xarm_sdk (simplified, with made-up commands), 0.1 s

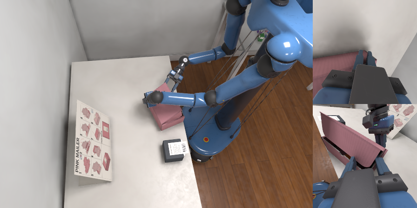R 454 -43 894, 62 69 -36, 78 -52 35, 57. L 612 0 851, 20 -44 -87, 10 -88 47, 14. Base. Camera 761 772 2180, -14 -48 -87, -98 19 5
right.set_servo_cartesian([454.1, -43.2, 893.9, 136.2, -59.7, 96.0])
right.set_gripper_position(518)
left.set_servo_cartesian([612.2, 0.4, 850.7, 151.8, -7.6, 10.8])
left.set_gripper_position(126)
base.move(0.0, 0.0, 0.0)

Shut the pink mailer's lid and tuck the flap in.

right.set_servo_cartesian([455.9, -41.7, 893.6, 135.3, -60.0, 96.9])
right.set_gripper_position(725)
left.set_servo_cartesian([611.8, 1.2, 850.4, 151.8, -7.1, 15.3])
left.set_gripper_position(131)
